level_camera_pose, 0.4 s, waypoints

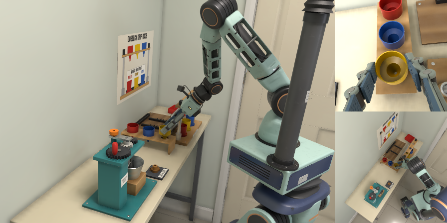R 33 517 1218, -63 77 10, 16 0 99, 53. Camera 621, 2 34 94, 100 -7 0
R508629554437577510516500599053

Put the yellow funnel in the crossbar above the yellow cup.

R508598578442577528544501590050
